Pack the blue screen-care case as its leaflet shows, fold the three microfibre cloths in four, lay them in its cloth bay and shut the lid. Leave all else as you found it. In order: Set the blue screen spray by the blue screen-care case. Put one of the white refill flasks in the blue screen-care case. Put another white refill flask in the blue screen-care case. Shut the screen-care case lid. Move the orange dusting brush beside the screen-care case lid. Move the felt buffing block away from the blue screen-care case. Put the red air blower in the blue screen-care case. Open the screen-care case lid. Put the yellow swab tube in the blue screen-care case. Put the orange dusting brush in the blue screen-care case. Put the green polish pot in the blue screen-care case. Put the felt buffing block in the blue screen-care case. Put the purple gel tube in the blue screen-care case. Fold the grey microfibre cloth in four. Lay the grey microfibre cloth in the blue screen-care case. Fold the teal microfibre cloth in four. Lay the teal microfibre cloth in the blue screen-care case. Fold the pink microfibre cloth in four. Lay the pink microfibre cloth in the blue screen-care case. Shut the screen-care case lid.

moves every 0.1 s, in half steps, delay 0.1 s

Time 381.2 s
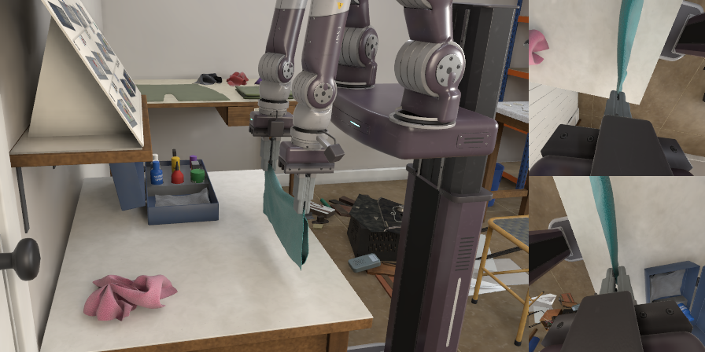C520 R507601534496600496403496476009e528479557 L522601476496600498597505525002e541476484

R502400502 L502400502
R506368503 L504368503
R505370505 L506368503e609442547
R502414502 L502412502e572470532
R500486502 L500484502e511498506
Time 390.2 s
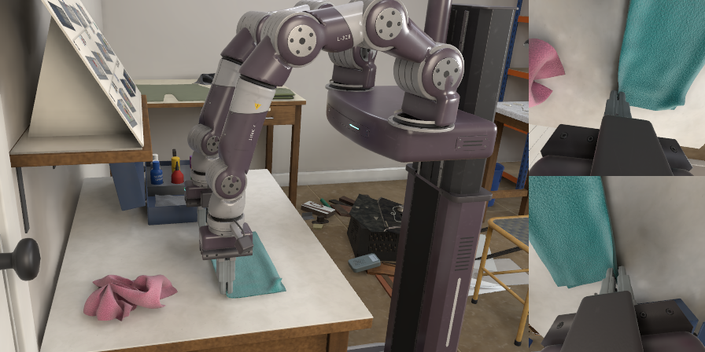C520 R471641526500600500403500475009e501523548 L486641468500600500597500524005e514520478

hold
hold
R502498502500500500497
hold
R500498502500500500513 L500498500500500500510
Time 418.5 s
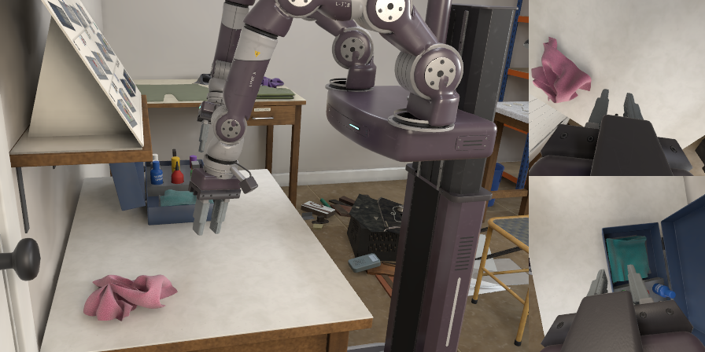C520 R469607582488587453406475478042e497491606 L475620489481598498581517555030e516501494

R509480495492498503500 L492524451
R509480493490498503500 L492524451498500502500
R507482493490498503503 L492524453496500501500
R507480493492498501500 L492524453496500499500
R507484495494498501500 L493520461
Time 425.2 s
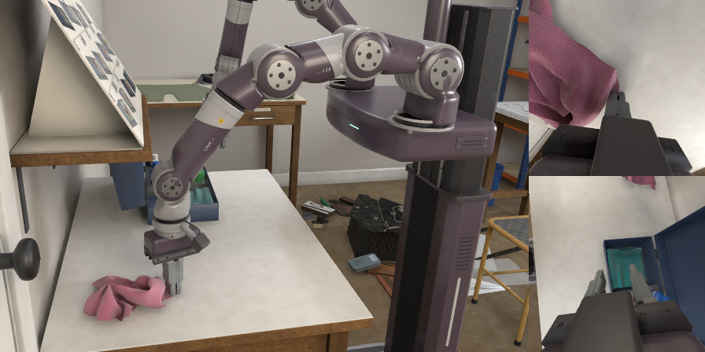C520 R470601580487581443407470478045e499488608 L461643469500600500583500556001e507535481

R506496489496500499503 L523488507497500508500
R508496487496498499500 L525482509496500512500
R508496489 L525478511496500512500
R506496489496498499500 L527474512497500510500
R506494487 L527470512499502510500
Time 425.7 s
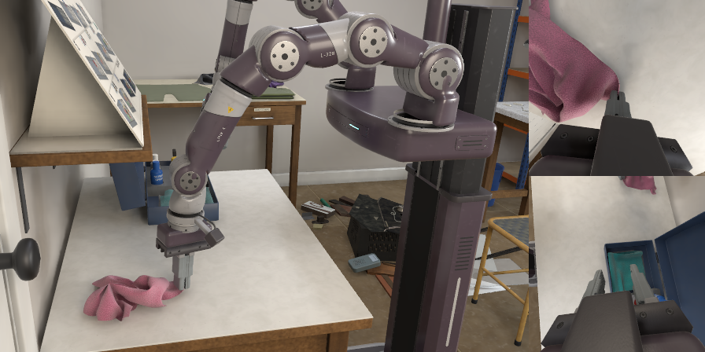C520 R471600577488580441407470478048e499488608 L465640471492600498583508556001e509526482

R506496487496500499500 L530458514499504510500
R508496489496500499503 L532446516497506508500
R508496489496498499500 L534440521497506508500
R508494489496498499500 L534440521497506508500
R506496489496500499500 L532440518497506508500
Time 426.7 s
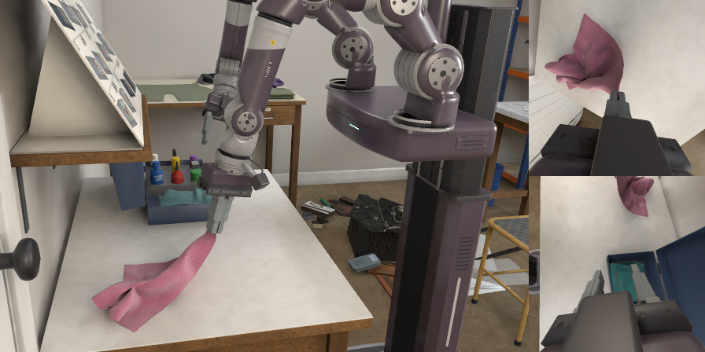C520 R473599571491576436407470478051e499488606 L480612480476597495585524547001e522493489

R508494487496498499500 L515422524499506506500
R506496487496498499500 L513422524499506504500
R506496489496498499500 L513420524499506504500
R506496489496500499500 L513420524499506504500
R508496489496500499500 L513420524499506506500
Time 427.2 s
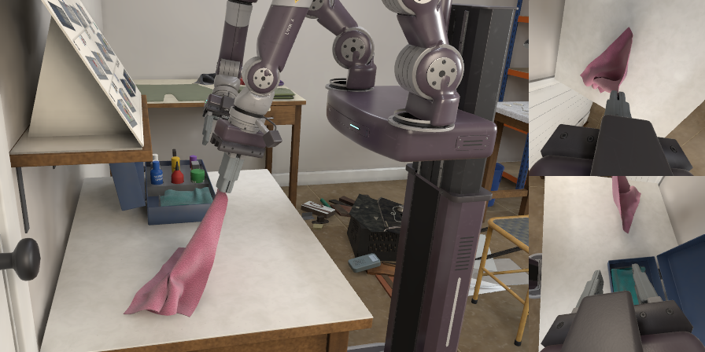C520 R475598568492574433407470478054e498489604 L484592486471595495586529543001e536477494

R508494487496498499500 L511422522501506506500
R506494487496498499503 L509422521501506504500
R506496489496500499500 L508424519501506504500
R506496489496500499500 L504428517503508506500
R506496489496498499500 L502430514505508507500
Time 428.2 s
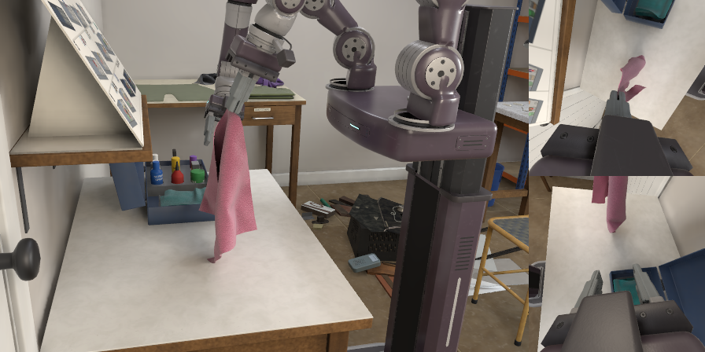C520 R477597562495569428407470478057e497490602 L487555495460591503587537534001e565460500

R506496487496500499500 L501460504502502502500
R506496487496498499500 L502466502
R506496489496498499500 L502470502
R505496495 L502482502
L502492500
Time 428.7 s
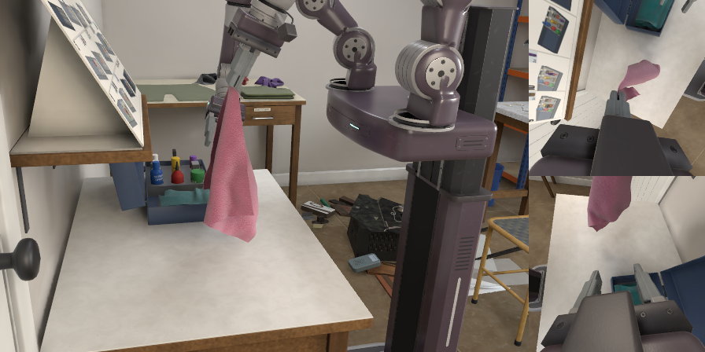C520 R478596558496567426407470478060e497490601 L487544496458591505586538532001e572458501

hold
hold
hold
hold
hold
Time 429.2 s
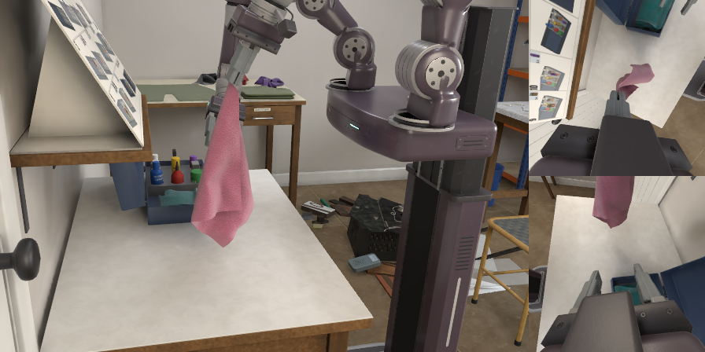C520 R478596558496566425407470478060e497490601 L487543497458591505586538532001e572458501

hold
hold
hold
hold
hold
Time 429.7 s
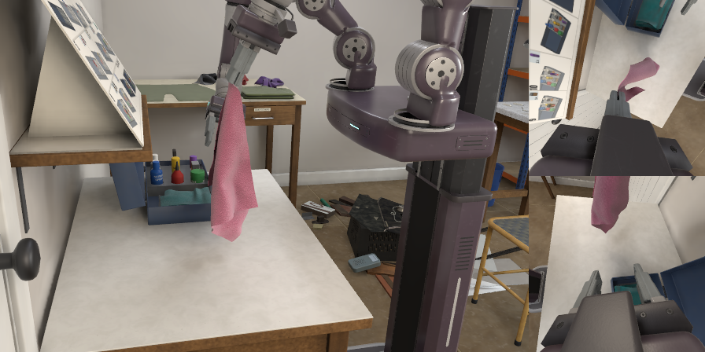C520 R478596558496566425407470478060e497490601 L487543497458591505586538532001e572458501

hold
hold
hold
hold
hold
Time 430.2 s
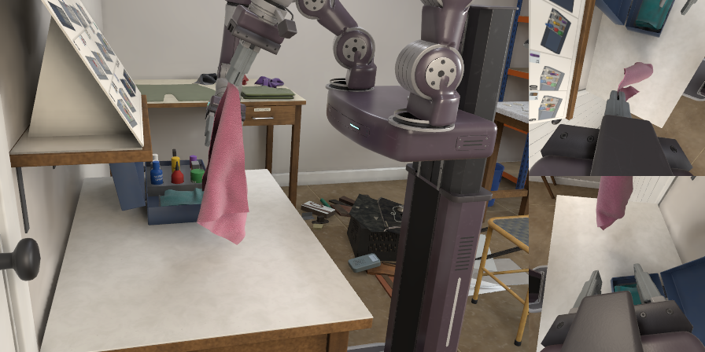C520 R478596558496566425407470478060e497490601 L487543497458591505586538532001e572458501

hold
hold
hold
hold
hold
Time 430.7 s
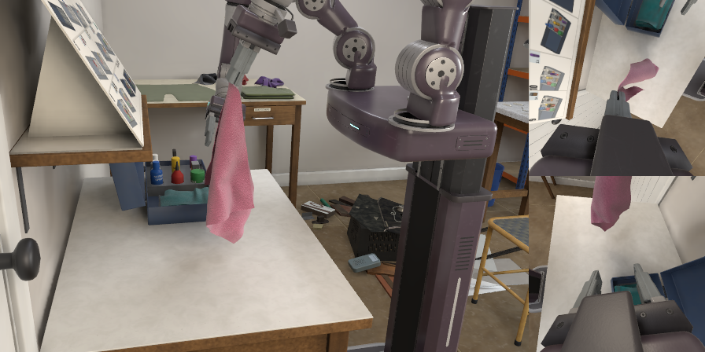C520 R478596558496566425407470478060e497490601 L487543497458591505586538532001e572458501

hold
hold
hold
hold
hold
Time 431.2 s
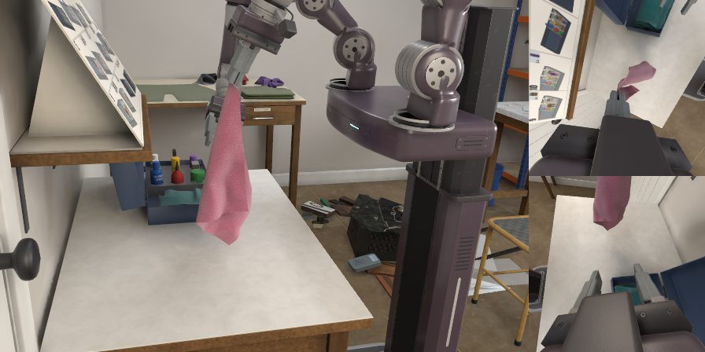C520 R478596558496566425407470478060e497490601 L487543497458591505586538532001e572458501

hold
hold
hold
hold
hold
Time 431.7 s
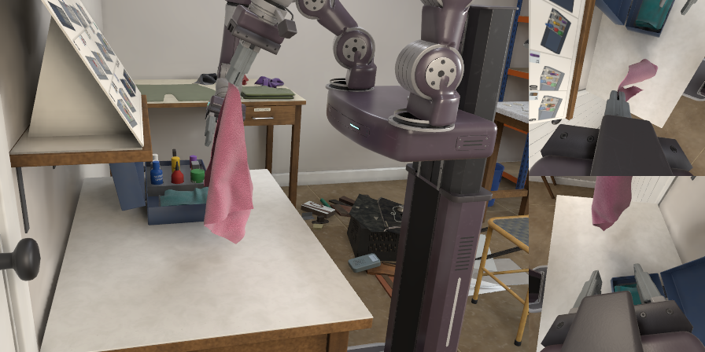C520 R478596558496566425407470478060e497490601 L487543497458591505586538532001e572458501

hold
hold
hold
hold
hold
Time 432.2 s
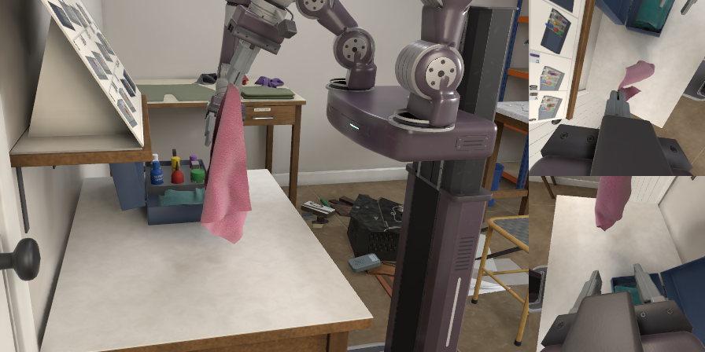C520 R478596558496566425407470478060e497490601 L487543497458591505586538532001e572458501

hold
hold
hold
hold
hold
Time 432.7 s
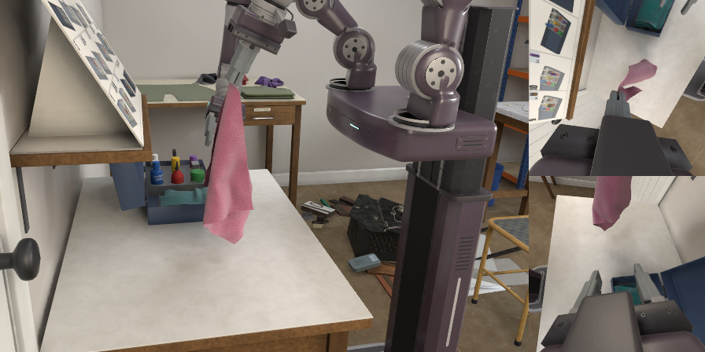C520 R478596558496566425407470478060e497490601 L487543497458591505586538532001e572458501

hold
hold
hold
hold
hold
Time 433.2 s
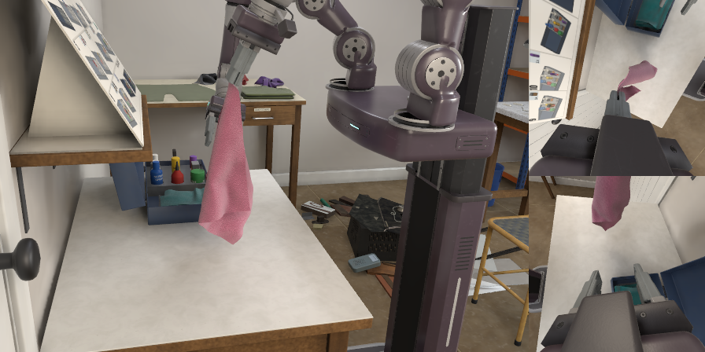C520 R478596558496566425407470478060e497490601 L487543497458591505586538532001e572458501

hold
hold
hold
hold
hold
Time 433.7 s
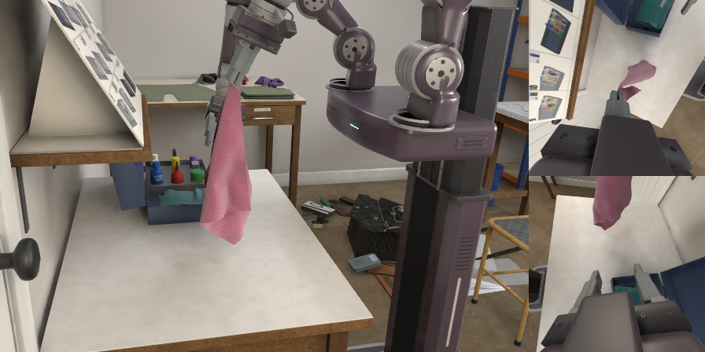C520 R478596558496566425407470478060e497490601 L487543497458591505586538532001e572458501

hold
hold
hold
hold
hold
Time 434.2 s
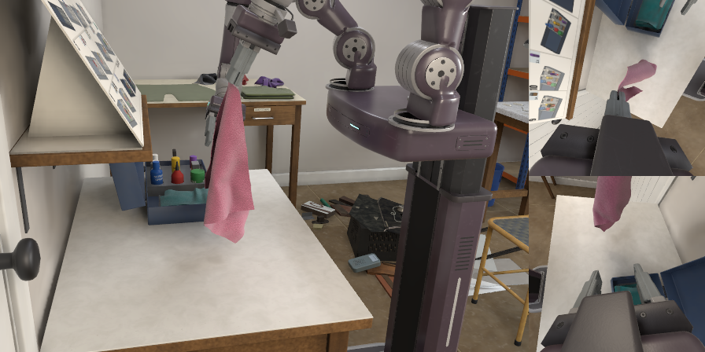C520 R478596558496566425407470478060e497490601 L487543497458591505586538532001e572458501

hold
hold
hold
hold
hold
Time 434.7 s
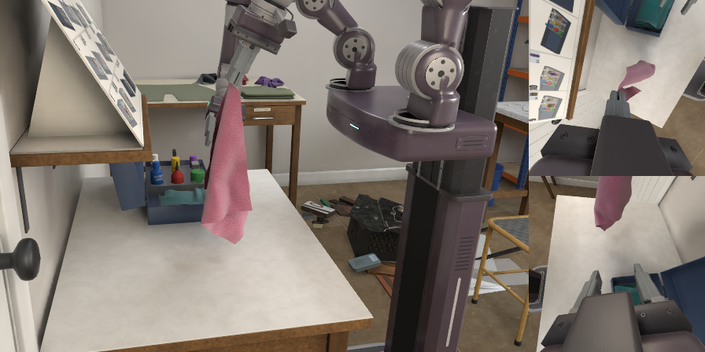C520 R478596558496566425407470478060e497490601 L487543497458591505586538532001e572458501

hold
hold
hold
hold
hold
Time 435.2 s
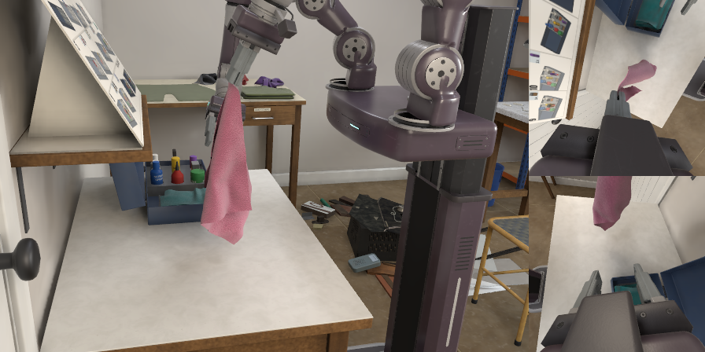C520 R478596558496566425407470478060e497490601 L487543497458591505586538532001e572458501

hold
hold
hold
hold
R507500495496502497500 L502498498494510501500
R511502489493502493500 L502498498488520500500
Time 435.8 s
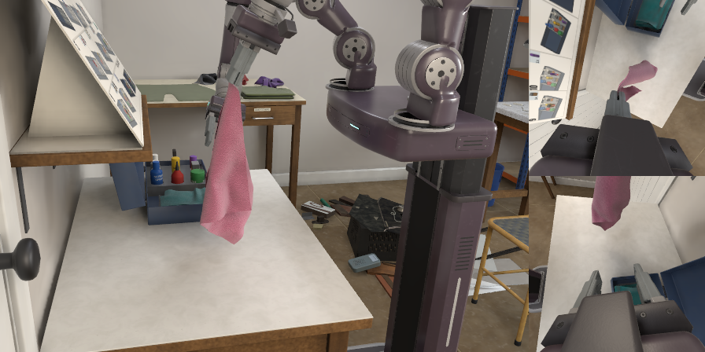C520 R478596558496566425407470478060e497490601 L487543496458591505587538532001e572458501

R514504486491502493500 L502500498486526500500
R512504487489502492500 L502500498488526500500
R512504487489502494500 L504498497488526500500
R512504487491502495500 L504496497486526500500
R514504488491502493500 L503498496486526500500
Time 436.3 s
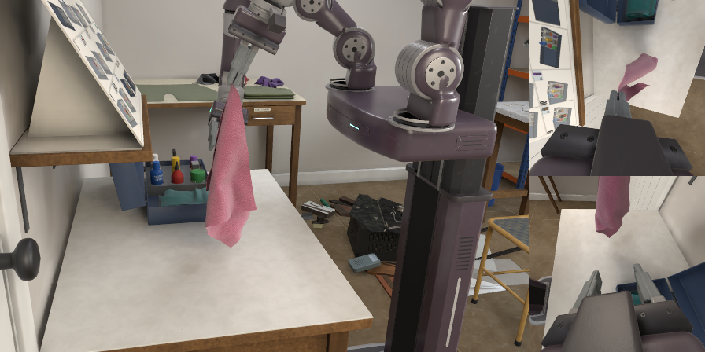C520 R481597555499559420405475483060e494494601 L488543496459591504591541506001e572458501

R514504488491502493500 L502498498486526500500
R514504488489502492500 L502498498488526500500
R514504488489502492500 L502498498488526500500
R512502487491504495500 L504500497486524500500
R512502487491504495500 L504500497486524500500
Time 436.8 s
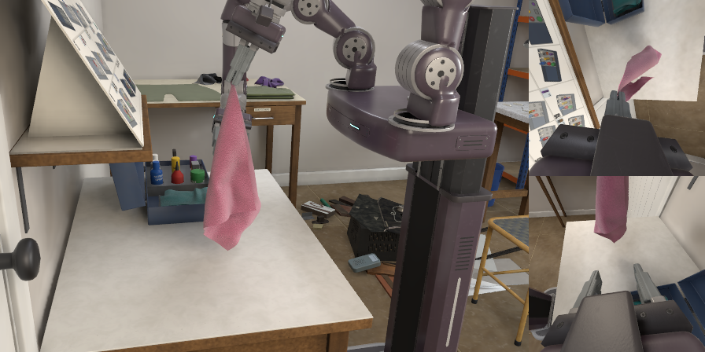C520 R484599552501552415403480487060e492499601 L487543495460591503589540480001e572458501

R514502488491502493500 L504498497486526500500
R514504488491502493497 L503498496486526500500
R514504488489502492500 L502498498488526500500
R512504487489502494500 L502498498488526500500
R512504487491502495500 L502498498486526500500
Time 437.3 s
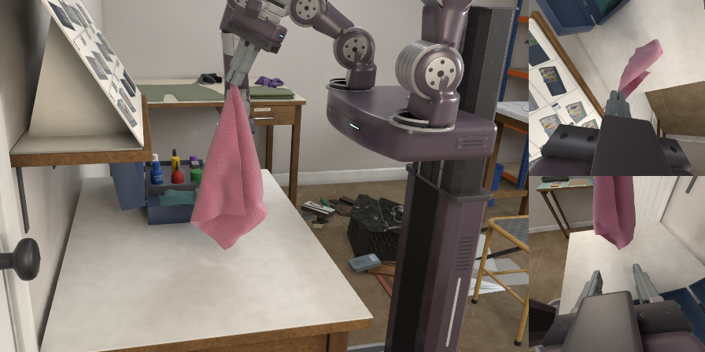C520 R487600548502544410402485491057e490505601 L488543495460592501582536455001e572458501

R512504487491502495500 L504498497486526500500
R514504488491502493500 L504498497486526500500
R514502488489502492500 L503498496488524498500
R513502490489504492500 L502498498488524498500
R511504489491504493500 L502500498486526500500
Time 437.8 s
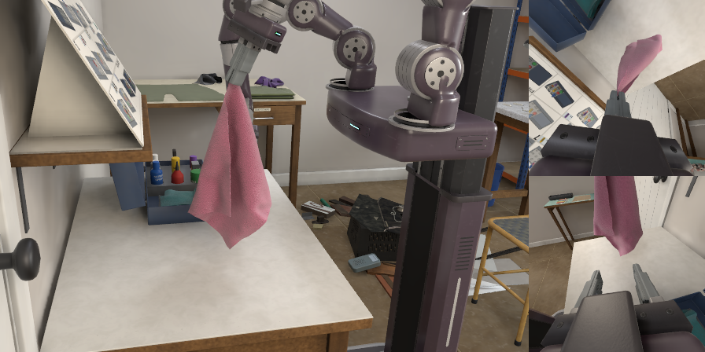C520 R490601545503535407401491494057e488511600 L488543494460592499569529433001e572458501

R511504489491502493500 L504500499486526500500
R512504487491502495500 L504498497486526500500
R512502487491502495500 L503498496488526500500
R512504487491502493500 L503498496488526500500
R512504487489502492500 L502498498486526500500
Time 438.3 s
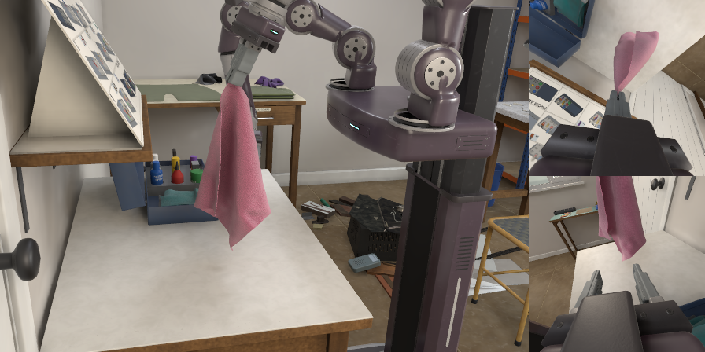C520 R492602542502527404400496496057e486517599 L488543493460592497550519416001e572458501

R513504490491502495500 L502498498486524500500
R509500495494502497500 L502498498492514501500
hold
hold
hold
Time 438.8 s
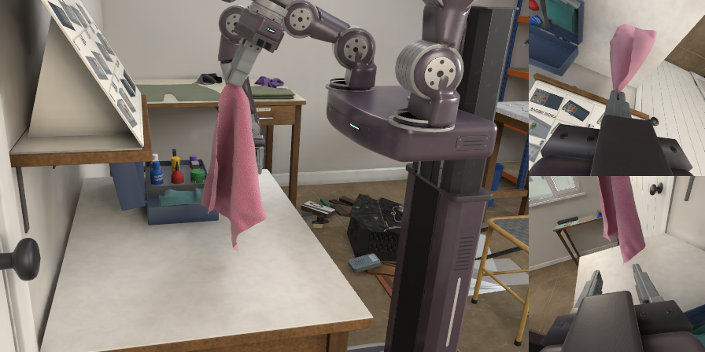C520 R494603540502522402400500498057e485522598 L488543493459591496538513409001e572458501

hold
hold
hold
hold
hold
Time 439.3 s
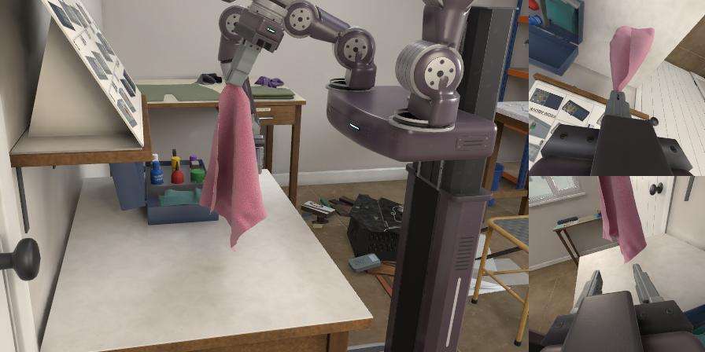C520 R494603540502522402400500498057e485522598 L488543493459591496539513409001e572458501

hold
hold
hold
hold
hold
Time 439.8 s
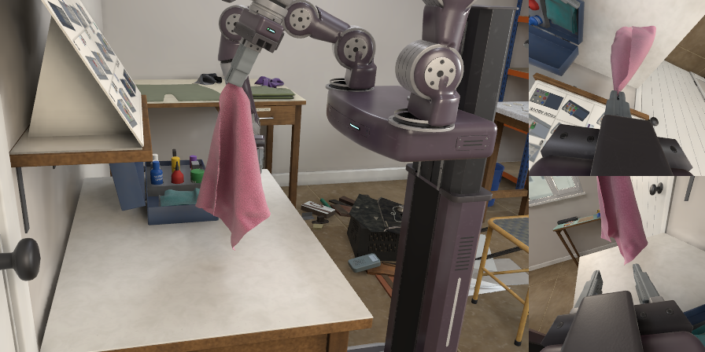C520 R494603540502522402400500498057e485522598 L488543493459591496539513409001e572458501

hold
hold
hold
hold
hold
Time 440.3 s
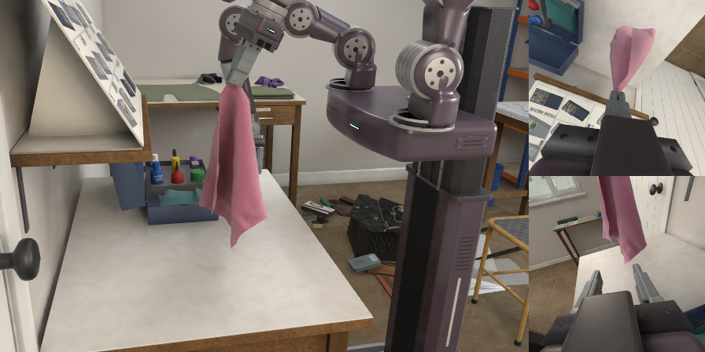C520 R494603540502522402400500498057e485522598 L488543493459591496539513409001e572458501

hold
hold
hold
hold
hold
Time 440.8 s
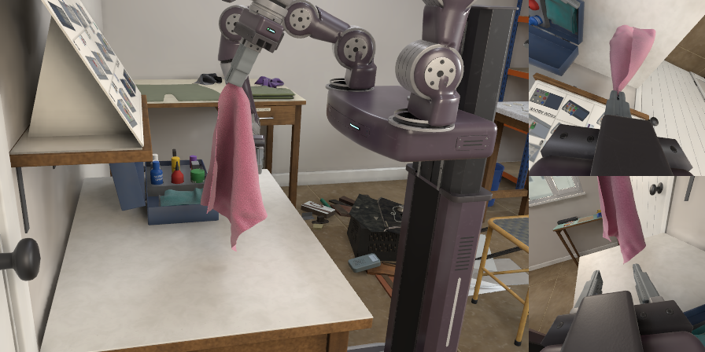C520 R494603540502522402400500498057e485522598 L488543493459591496539513409001e572458501

hold
hold
hold
hold
hold
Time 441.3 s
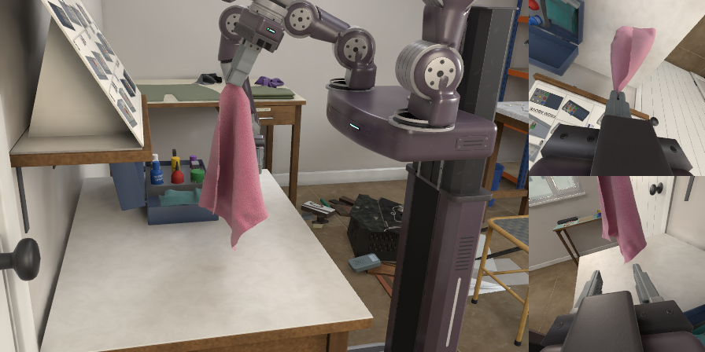C520 R494603540502522402400500498057e485522598 L488543493459591496539513409001e572458501

hold
hold
hold
hold
R504498497498500500494
R509498477496504499500
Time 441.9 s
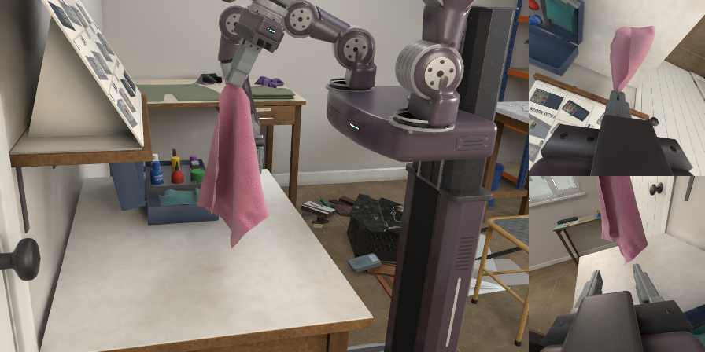C520 R494603540502522402400500498057e485522598 L488543493459591496539513409001e572458501

R516498458494506501489
R521498448492508501500
R521498448490508501495
R521498450490508501500 L502498500500502500500
R521496450490508501495
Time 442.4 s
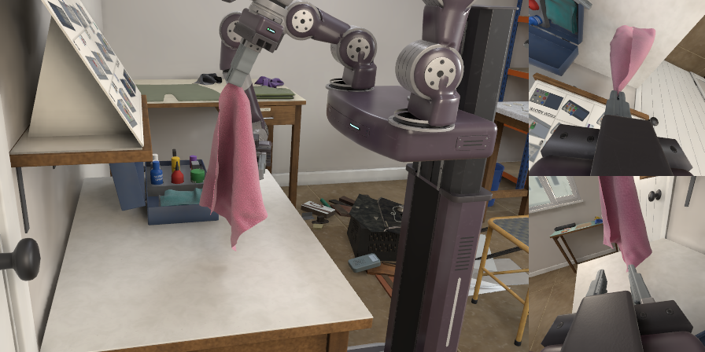C520 R497603530497516401400500503041e485526587 L488543493459591495539513409001e572458501

R519496450490508501500
R519498450490508501500
R514498451492506501500
R508498453
R504500456498502500500
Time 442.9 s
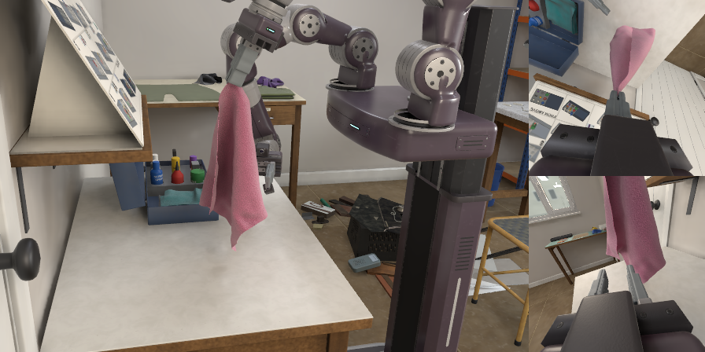C520 R501603517491508401400500509036e490532569 L488543493459591496538513408001e572458501

R500502458
R498502457
R498500457
R497500459
R497500463
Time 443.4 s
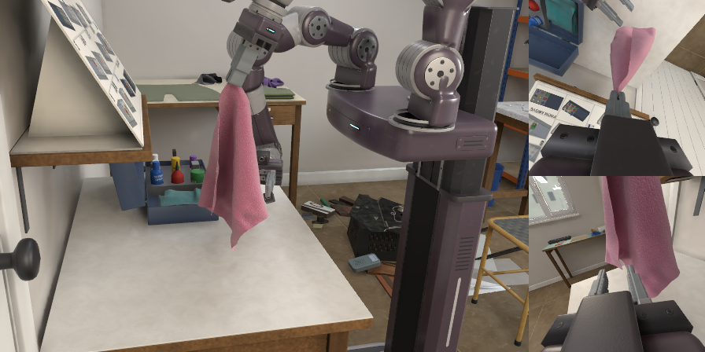C520 R501603505490507401401500510036e495532557 L488543493459591496538513408001e572458501

R500500470
R499500476
R499500480
R500500482
hold
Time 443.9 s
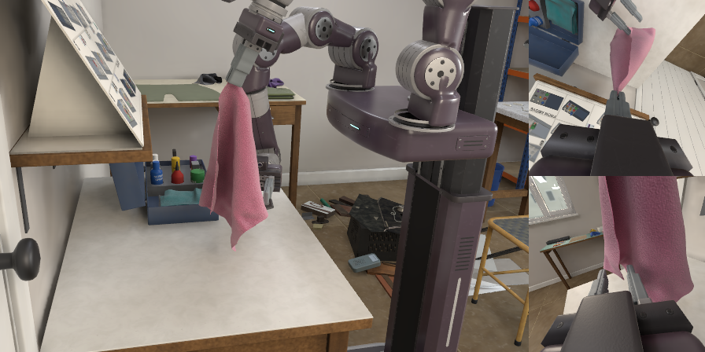C520 R500604497490507401401500510036e499532550 L488543493459591496538513408001e572458501

hold
hold
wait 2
R499498504
hold
hold
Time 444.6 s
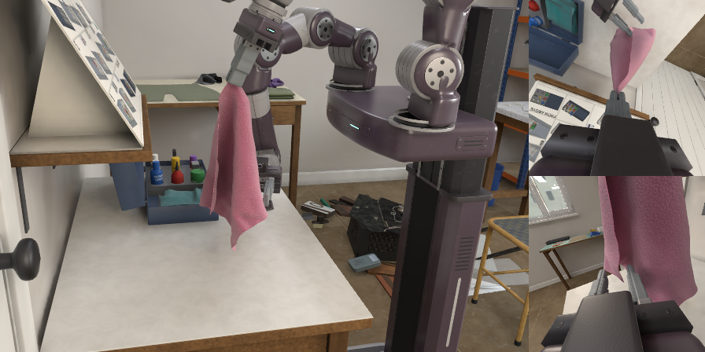C520 R500604496490507401401500510036e499532549 L488543493459591496538513408001e572458501

hold
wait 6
R502500502500500500464
hold
hold
R502498500
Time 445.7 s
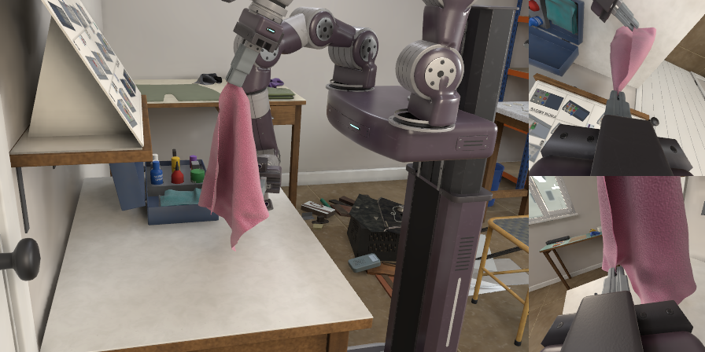C520 R500604496490507401401500510002e499532549 L488543493459591496538513408001e572458501

hold
hold
hold
hold
hold
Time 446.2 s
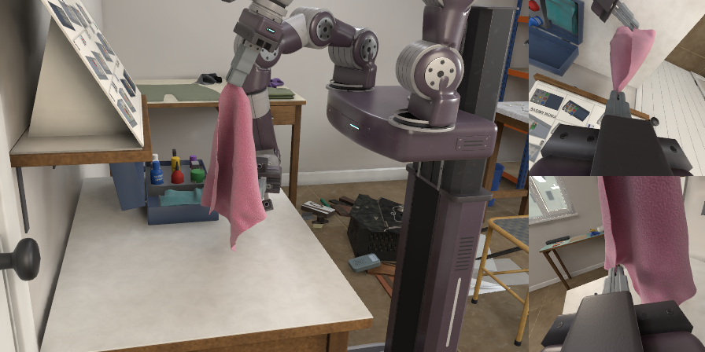C520 R500604496490507401401500510002e499532549 L488543493459591496538513408001e572458501

hold
R499490510509504505500 L506502499502492498500
R495484520521508511500 L511508493504486499500
R495480524527512512500 L511510491506482499500
R495482524527512512500 L511510491506482499500
R495480522527512512500 L511510493504482499500
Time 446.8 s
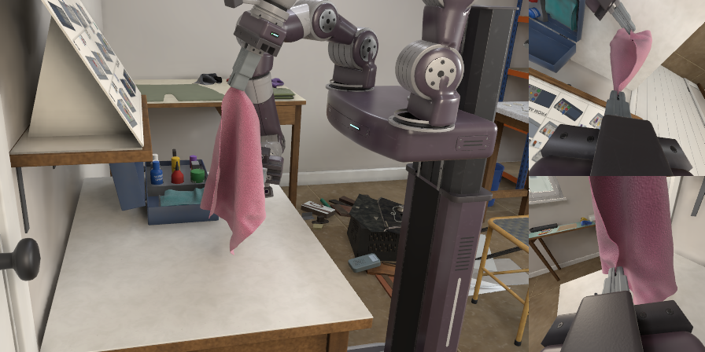C520 R499601500483521404402492516002e500523550 L489545491461592495547516413001e572458501

R493480521527510512500 L511510491504482499500
R493480523526510514500 L511510491506482497500
R493480523526512514500e523440493 L511510491506482497500e496498497
R493480523527512512500 L511510493504482499500e494498497
R493480523527512512500 L511510493504482499500e496498497
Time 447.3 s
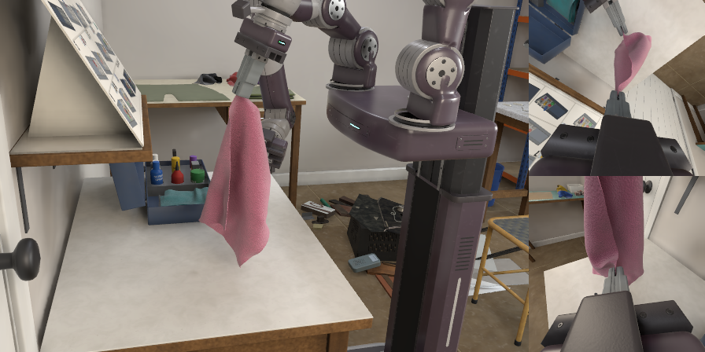C520 R496597505470540414405476522002e505507550 L492548489464593494561519423001e571458501

R493480525526512514500 L511512493506482499500e496500497
R495480526526512514500 L511510491506482499500e496502497
R493478525527512512500 L511510491506482497500e496502497
R493478525529512512500 L511510493506482497500e494500497
R493478525528512514500e550450503 L513510494504482499500
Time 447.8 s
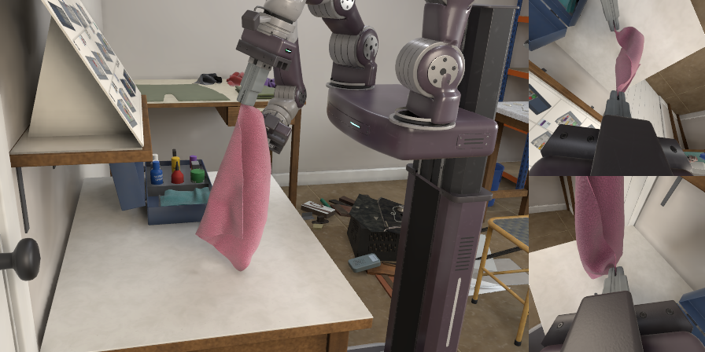C520 R494592512457556429411461523002e514492549 L494552486467594493573521435001e570458500

R495478524527512512500e553454509 L513508494504482499500e500500498
R501480522522506505500e544456520 L513508494506482499500e496500497
R508478517518500498500 L511508493506482499500e494498497
R508482515517498494500 L513510494504482497500e498502498
R508482515517496492500 L513508494504482497500e498500498
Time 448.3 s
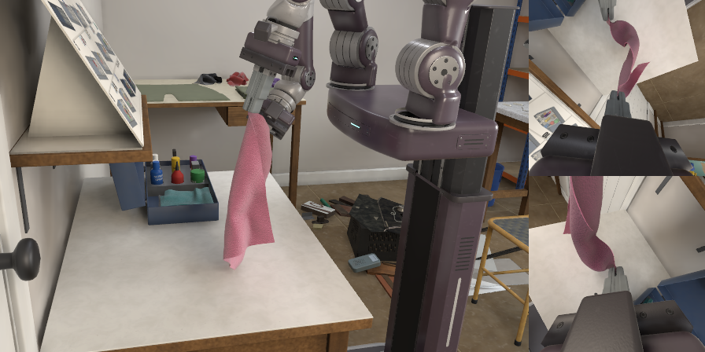C520 R494586518451567444414452518002e525480553 L497555484469595493583523449001e569459500

R510482515517496492500e528464534 L513508494506482499500e496498497
R510482515517496492500e530466536 L515508494506482499500
R510482517517496492500e528470534 L517510492504482497500
R510480517515496492500e524472531 L517510492504480497500
R510482515515496492500 L519510492504480497500
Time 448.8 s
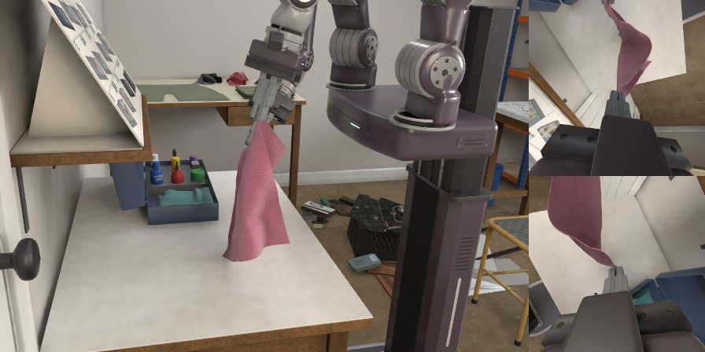C520 R496582522458578453410456508002e532471561 L500557482473596493591523465001e569459499

R508482515517494490500 L519510490503482496500
R510482515517494490500 L521510491503482496500
R510482515515496492500 L521510493504482497500
R510484515515496492500 L521508493504482497500
R510482517515494490500 L521508493503482496500
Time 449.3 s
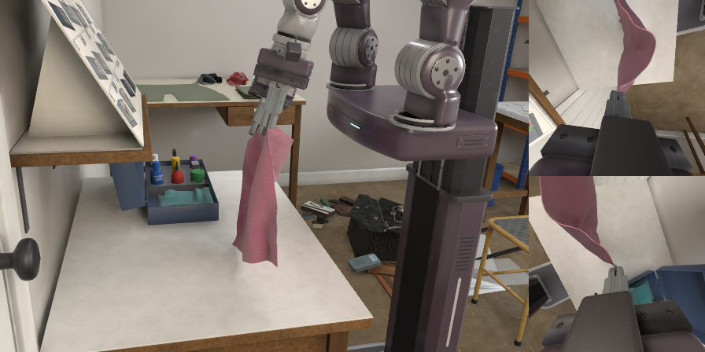C520 R499578526467587464407463498002e537465568 L505560479477597493596522482001e569459498

R508482517515494490500 L521510493503482496500
R510484517515494490500 L523510495504482497500e497494496
R510484515515494490500 L523508493504482497500
R510482515513494490500 L521508493504480499500
R510482515513494490500 L521510493503482496500
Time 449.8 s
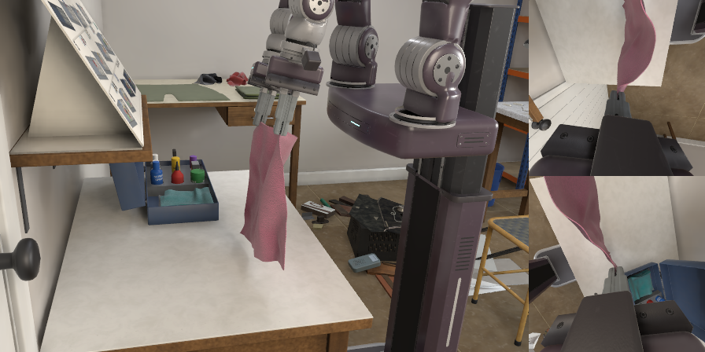C520 R501573530477594475404473488002e540461571 L511563477481598493598519499001e569458498

R510482515513494490500 L521508493503482496500
R508482515513494490500 L523508493504482497500
R510484517513494492500 L523508493504482497500
R510482517509494495500 L521508493504482497500
R510484515504494499500 L521508495503482496500
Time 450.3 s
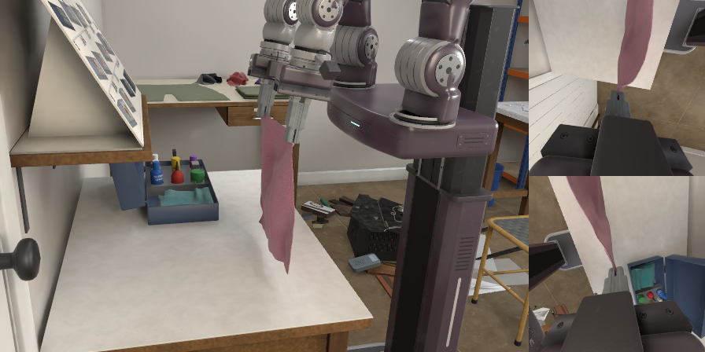C520 R503569534486598485403483481002e542459574 L516566475485599494597516516001e569459497

R507490511 L514504498502488498500
hold
hold
hold
hold
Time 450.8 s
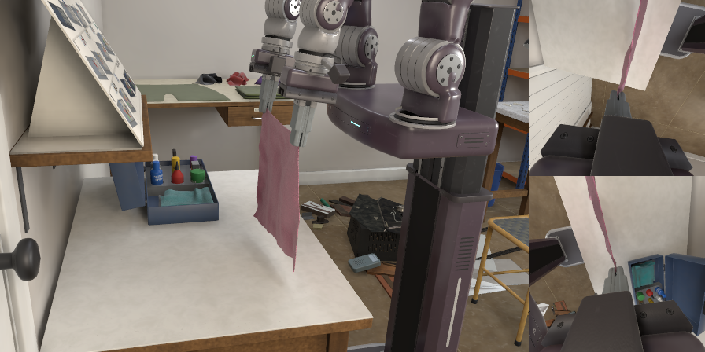C520 R504567535486598486404483479002e544458576 L518567474486599494596515523001e569459496

hold
hold
hold
hold
hold
